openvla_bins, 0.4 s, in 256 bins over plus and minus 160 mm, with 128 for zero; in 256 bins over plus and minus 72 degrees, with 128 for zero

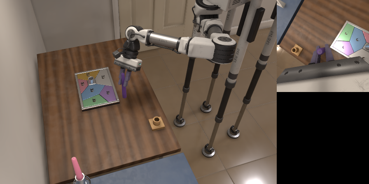R -68 -41 1247, -24 92 33, -86 -35 36, 16. Base. Camera 1030, 0 -69 -73

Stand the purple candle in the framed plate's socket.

54 84 170 128 144 144 1 128 128 128
